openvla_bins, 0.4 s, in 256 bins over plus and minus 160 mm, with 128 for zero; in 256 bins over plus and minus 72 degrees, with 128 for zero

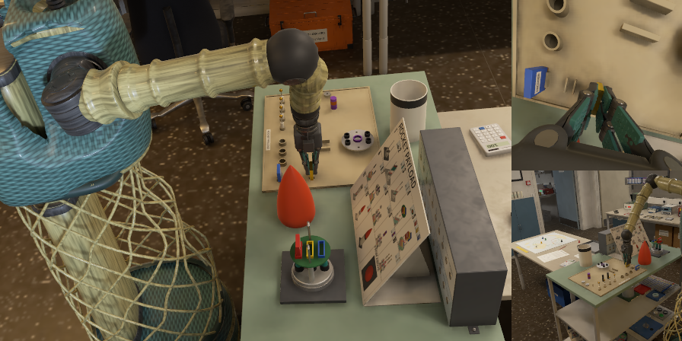R 170 -16 1932, 13 74 66, 99 -8 -11, 9. Base. Camera 1349, -13 -73 -67

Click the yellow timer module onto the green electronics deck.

122 97 98 128 128 128 1 128 128 128
